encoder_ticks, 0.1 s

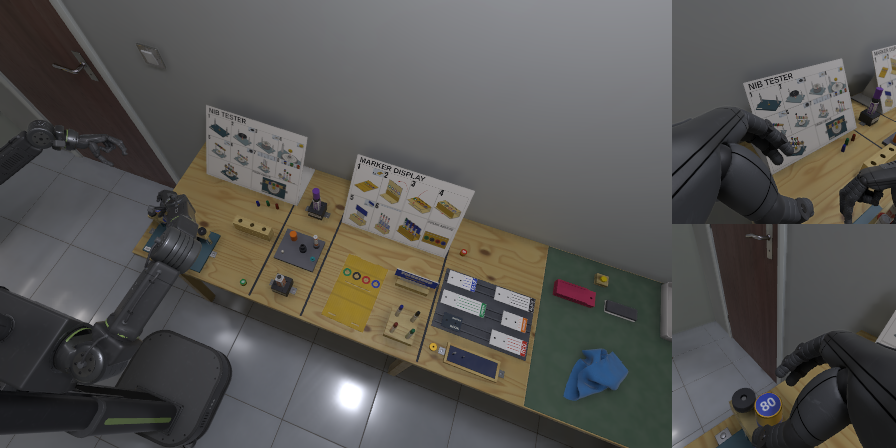R joints 109 16 -141 85 26 16 132, 557 36 184, -32 53 -79, 86 51 0, 48, tips 13 9 105, 20 69 106, 5 69 105, -8 34 53, -18 33 49. L joints 85 49 -70 83 106 -57 28, 611 156 350, -17 -62 -76, -97 26 0, 41, tips 13 -13 105, 20 -66 106, 5 -66 105, -9 -34 55, -18 -32 50. Torso joints 755. Base. Camera 165 -775 1382, 41 16 -90, 36 -93 0
3293,2228,447,3015,2347,2228,3554,48,13,9,105,20,69,106,5,69,105,-8,34,53,-18,33,49,3011,2608,1252,2993,3254,1398,2363,41,13,-13,105,20,-66,106,5,-66,105,-9,-34,55,-18,-32,50,755,0,0,2048

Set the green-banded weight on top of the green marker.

3346,2261,417,3039,2342,2267,3566,57,13,4,105,20,74,106,5,74,105,-8,34,54,-17,33,49,3011,2609,1252,2994,3254,1399,2363,41,13,-12,105,21,-66,106,5,-66,105,-9,-34,55,-18,-32,50,755,0,0,2048
